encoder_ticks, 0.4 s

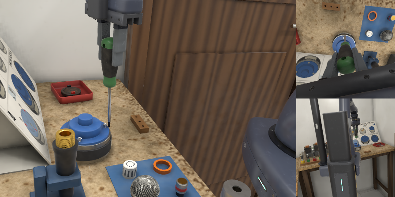R joints 7 26 90 -1 64 125, 475 -55 216, -1 -1 -100, -74 67 0, 31. Torso joints 518. Camera 401 496 392, -1 -91 -42, -99 -3 11
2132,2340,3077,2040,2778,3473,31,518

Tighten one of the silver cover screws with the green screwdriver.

2136,2331,3072,2047,2788,3387,22,518
